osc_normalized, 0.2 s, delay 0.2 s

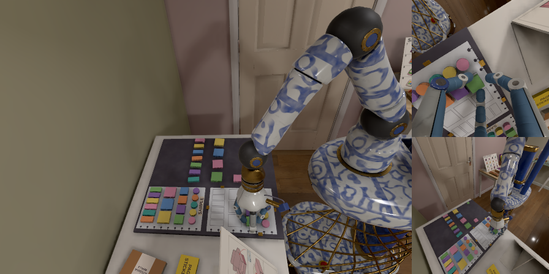R 439 220 34, 0 22 -98, 86 49 11, 29, tips 0 -24 147, 17 9 146, -20 13 147. Base. Camera 473 565 715, 14 -72 -68, -99 -9 -11

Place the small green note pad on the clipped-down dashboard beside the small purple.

[-0.001, 0.000, -0.009, 0.000, 0.000, 0.000, 0.61, 0.000, -0.014, 0.002, 0.000, 0.000, 0.000, -0.008, 0.007, 0.006, 0.000, 0.000, 0.000]
